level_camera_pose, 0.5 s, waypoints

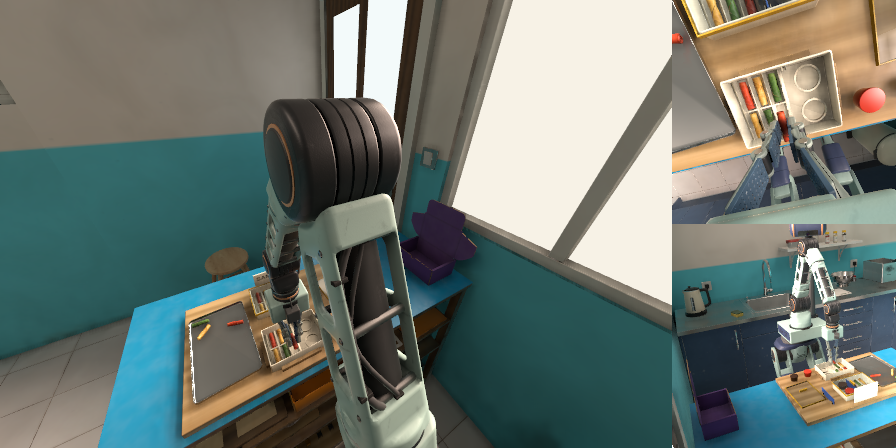R -122 601 381, 0 100 -1, 88 0 48, 13. Base. Camera 687, 0 51 86, 100 0 0
R470650345500600499588500548013 B500500500

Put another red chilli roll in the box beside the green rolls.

R470655345500600499587500548012
